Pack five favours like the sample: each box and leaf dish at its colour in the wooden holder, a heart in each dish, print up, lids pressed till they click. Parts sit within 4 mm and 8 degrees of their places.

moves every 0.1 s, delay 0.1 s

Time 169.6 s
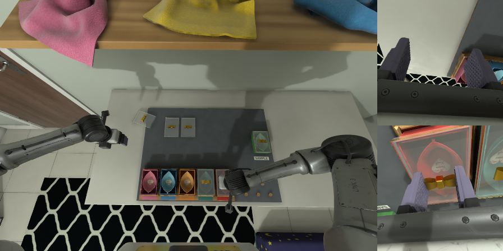C569 R544692252500600500400500501041e615609269 L416668296500600500600500499081e358589248 E500569

R500512500
R500514500
R500514500
R500512500
R501506500
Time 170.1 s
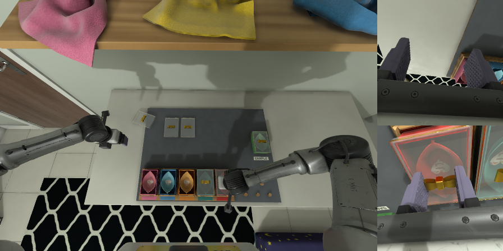C569 R543693252500600500400500501041e614610269 L416668296500600500600500499081e358589248 E500569

R501500500
R501496500
R500495500
R500496500
hold
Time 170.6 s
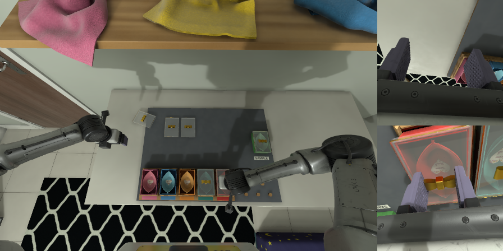C569 R544691252500600500400500502041e615609269 L416668296500600500600500499081e358589248 E500569

hold
hold
R499503500
R499506500500500500513
hold
hold
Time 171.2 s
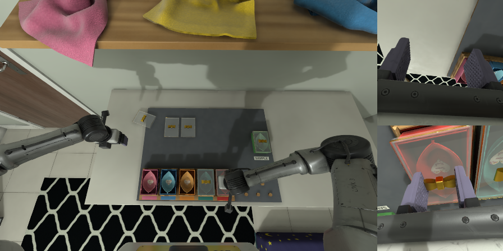C569 R543692252500600500400500502042e615610269 L416668296500600500600500499081e358589248 E500569

hold
R500498500
R500488500
R497478505500500500504
R488480521
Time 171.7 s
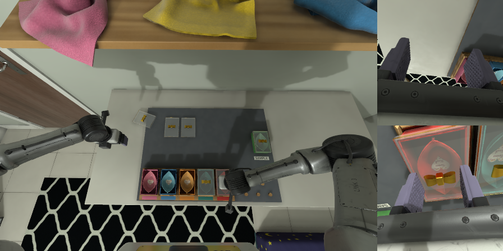C569 R543689252500600500400500502058e615609269 L416668296500600500600500499081e358589248 E500569

R478488538
R472495546
R472499547
R473502546
R472503547
